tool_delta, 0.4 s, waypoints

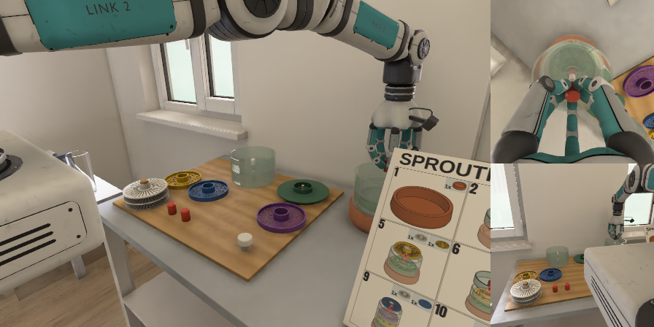R 329 274 655, 0 100 0, -74 0 67, 19, tips 0 -16 147, 16 -5 147, 11 14 147, -11 14 147, -16 -5 147. Base. Camera 434, -2 36 93, 100 6 0

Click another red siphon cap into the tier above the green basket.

R500500535500499501495t500526484i468510475m479472474r521473474l534511473 B500500500
